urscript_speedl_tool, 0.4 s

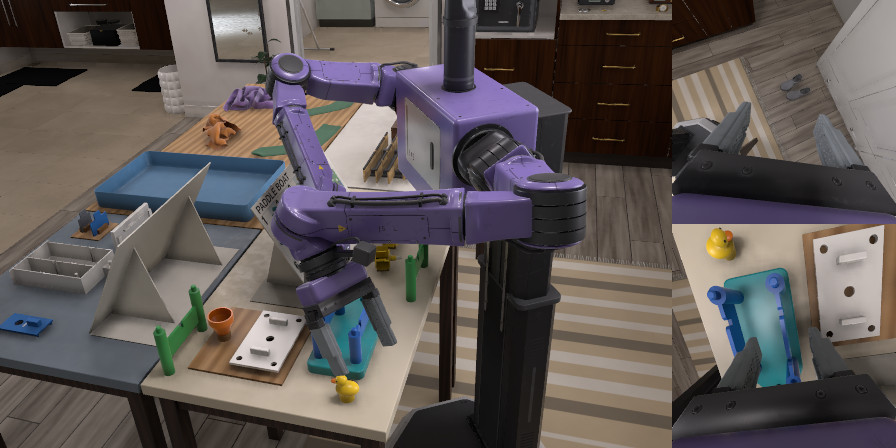R -80 831 1156, -6 98 -20, -96 0 29, 61. L -6 629 729, 36 82 -45, -78 -1 -63, 80. Base. Camera 963, -4 50 87, 100 7 0

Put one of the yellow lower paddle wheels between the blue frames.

speedl(in_tool([0.011, 0.000, -0.053, 0.00, 0.00, 0.00]), a=5) # right
rq_move(39) # right
speedl(in_tool([0.000, 0.000, 0.000, 0.00, 0.00, 0.00]), a=5) # left
rq_move(37) # left
set_base([0.000, 0.000, 0.000])
